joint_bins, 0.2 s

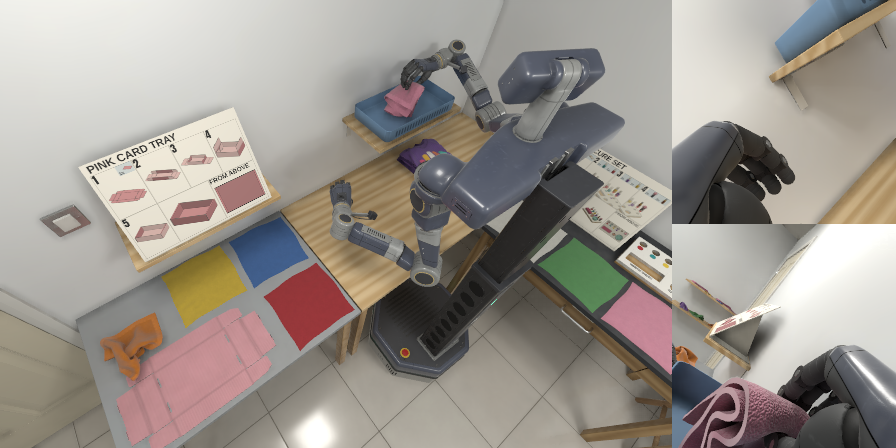R joints 30 67 -27 46 109 -100 -73, 582 -168 468, 3 68 -73, 3 73 68, 10, tips 16 38 122, 21 63 125, 4 64 125, -12 59 122, -27 60 109. L joints -11 -10 48 108 77 -75 -65, 416 231 243, 42 -42 -81, -73 38 -57, 34, tips 15 -22 124, 21 -72 125, 4 -71 125, -13 -72 121, -28 -74 109. Torso joints 702. Base. Camera -237 753 1225, 47 -34 -81, -56 -83 2

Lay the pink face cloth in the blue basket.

133 132 124 125 119 125 125 1 128 128 128 128 128 128 128 128 128 128 128 128 128 128 128 128 128 128 128 128 128 128 91 128 128 128 128 128 128 128 128 128 128 128 128 128 128 128 128 128 128 128
